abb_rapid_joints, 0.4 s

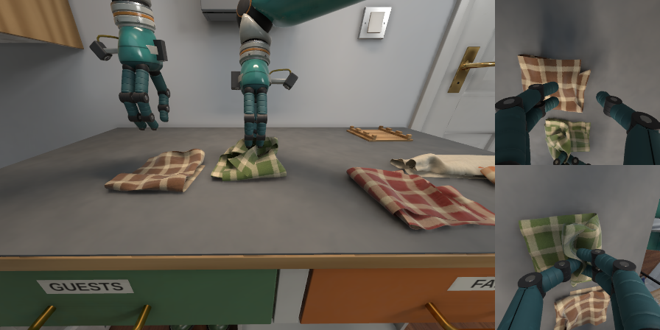R joints 113 28 -84 54 111 -95 -131, 539 -13 236, -32 1 -95, -95 -2 32, 0, tips 0 -5 142, 12 7 144, -12 8 145. L joints 110 62 -80 90 -83 86 51, 560 188 278, 1 0 -100, 100 -3 1, 52, tips 0 35 146, 12 -34 147, -12 -34 146. Torso joints 405. Base. Head 0 25. Camera 191 0 343, 91 0 -42, 0 -100 0
T_ROB_R: MoveAbsJ [113.3,27.6,-84.0,54.3,111.4,-94.8,-131.2], vmax, fine, tool0;
T_ROB_R: g_MoveTo 0.0;
T_ROB_R: Set_thumb [0.0,-4.5,141.6];
T_ROB_R: Set_index [11.5,6.7,144.4];
T_ROB_R: Set_middle [-11.5,7.8,144.7];
T_ROB_L: MoveAbsJ [110.3,61.8,-79.7,89.8,-82.7,85.9,50.6], vmax, fine, tool0;
T_ROB_L: g_MoveTo 51.5;
T_ROB_L: Set_thumb [0.0,34.9,145.7];
T_ROB_L: Set_index [11.5,-33.7,146.6];
T_ROB_L: Set_middle [-11.5,-33.7,146.4];
Set_torso [404.9];
Set_base [0.0,0.0,0.0];
Set_head [0.0,25.0];

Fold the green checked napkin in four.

T_ROB_R: MoveAbsJ [112.0,22.1,-84.5,42.7,110.2,-96.3,-137.3], vmax, fine, tool0;
T_ROB_R: Set_thumb [0.0,11.3,132.5];
T_ROB_R: Set_index [11.5,-6.3,138.0];
T_ROB_R: Set_middle [-11.5,-7.2,137.5];
T_ROB_L: g_MoveTo 52.0;
T_ROB_L: Set_index [11.5,-33.6,146.7];
T_ROB_L: Set_middle [-11.5,-33.8,146.4];
Set_base [0.0,0.1,0.0];
